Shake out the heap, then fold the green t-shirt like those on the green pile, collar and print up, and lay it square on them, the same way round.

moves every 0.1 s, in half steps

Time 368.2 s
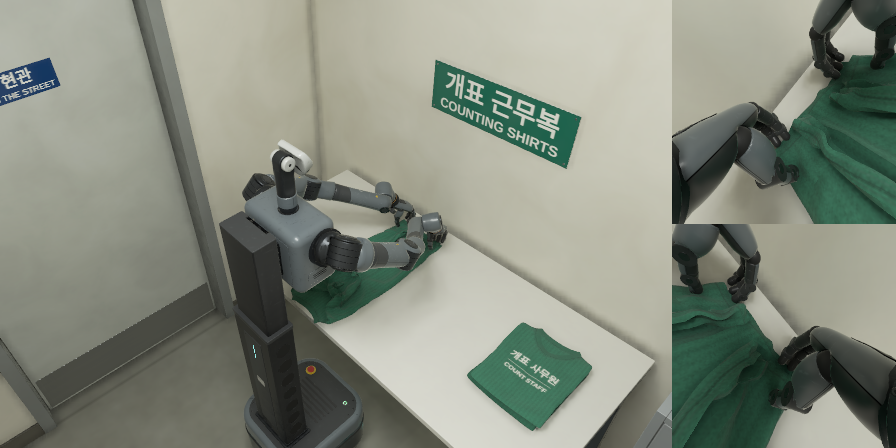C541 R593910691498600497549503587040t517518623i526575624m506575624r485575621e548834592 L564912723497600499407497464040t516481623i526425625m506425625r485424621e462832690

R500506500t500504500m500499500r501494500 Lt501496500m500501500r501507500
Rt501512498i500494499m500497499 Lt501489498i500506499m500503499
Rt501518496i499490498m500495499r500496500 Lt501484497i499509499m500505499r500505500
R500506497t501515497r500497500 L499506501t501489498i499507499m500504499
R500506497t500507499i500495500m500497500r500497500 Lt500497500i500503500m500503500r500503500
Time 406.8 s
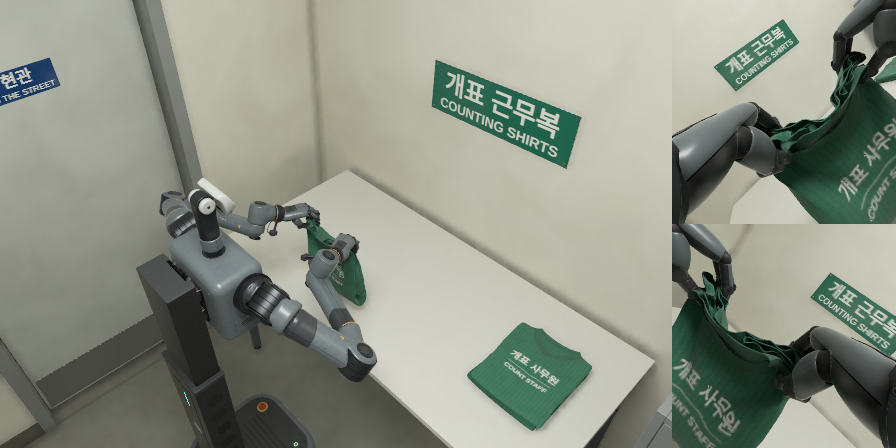C541 R498840608524586545540449576004t518541621i525562625m506562625r487555621e503828482 L467841642548586517419551471003t518456620i525437624m506437624r486441621e338820654

R501486501499500501500 L503486503499500501500r500501500e506478511
R503486503 L506488505499500501500e508464515
R504488504497500500500t502522490r500499500 L509488502e512482511
R504486504497500500500i499482493m500489496 L518480489501502501500e526574486
R503486503497500500500 L514480491e539664441
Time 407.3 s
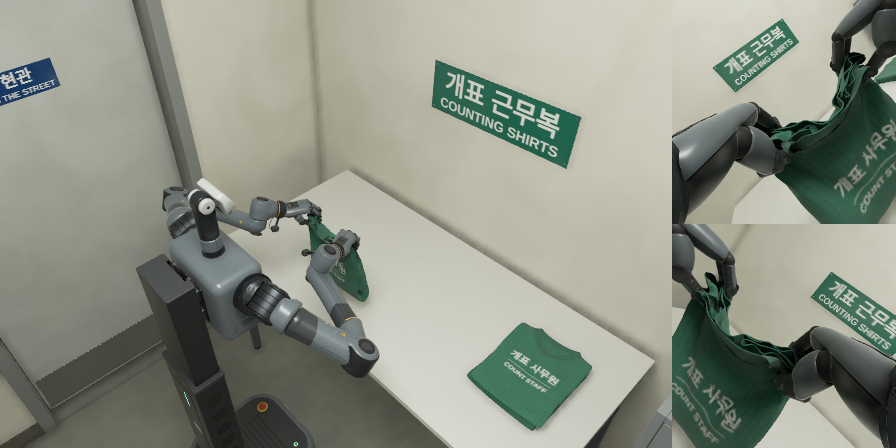C541 R499837608523587543540451577004t518541621i525561625m506561625r487555621e505826484 L470837642546587517418549471003t518456620i525437624m506437624r486442621e342821655

R504482504497500503500 L496484510499498504500e547690402
R506464505495500503500 L491472519496496507500e563638417
R509448508495500503500r500499500 L501452514498498509500e569556473
R509444508495500503500 L508446509499500507500e559500518
R507452507495500503500 L507452507499498507500
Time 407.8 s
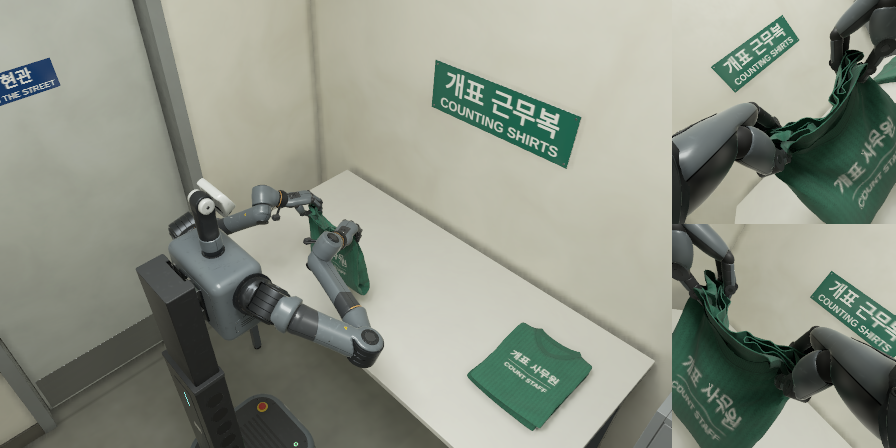C541 R501827610521590540542455579004t518541622i525561625m506561625r487554621e510820488 L470828644542590515416544470003t518456620i525437624m506437624r486442621e357848643

R502462504496500502500 L503462503
R499472501497500500500 L500472500500500503500
L499484499
R499496499
hold
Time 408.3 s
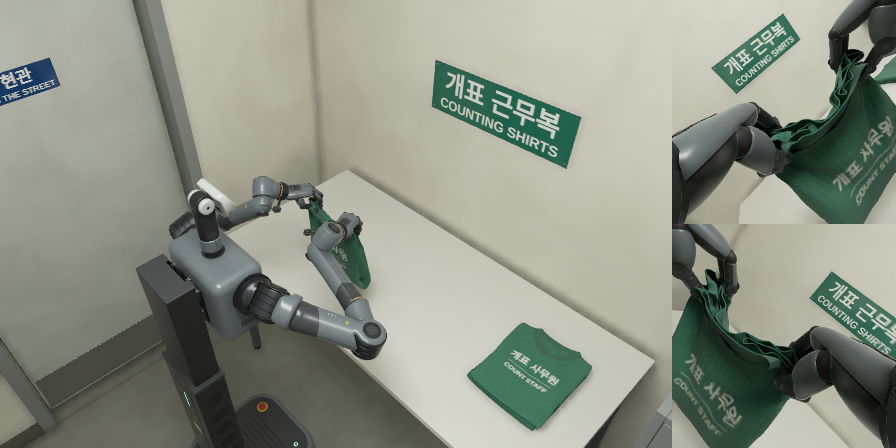C541 R501821610520591537542458580004t518540622i525561625m506561625r487554621e512817491 L470822645539591515415542469003t518456620i525437624m506437624r486442621e362845647

hold
hold
hold
hold
hold
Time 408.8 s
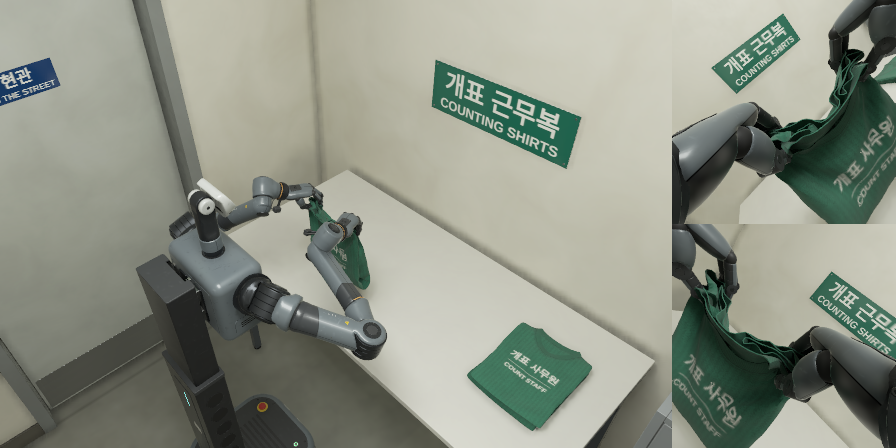C541 R501821610520591538542458580004t518540622i525561625m506561625r487554621e512817491 L470822645539591515415542469003t518456620i525437624m506437624r486442621e362845647

hold
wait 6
E498500
E487496
E463490
E432481
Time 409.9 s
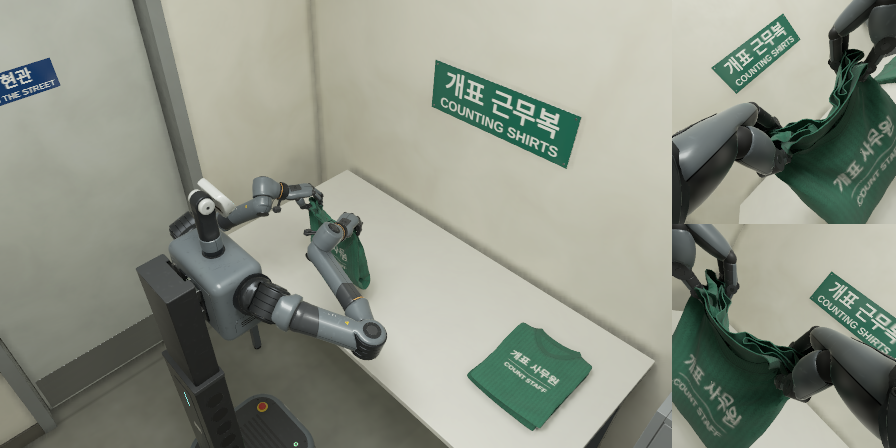C541 R501821610520591538542458580004t518540622i525561625m506561625r487554621e511817491 L470822645539591515415542469003t518456620i525437624m506437624r486442621e362845647

E400473
E374465
E354460
E344457
E344457
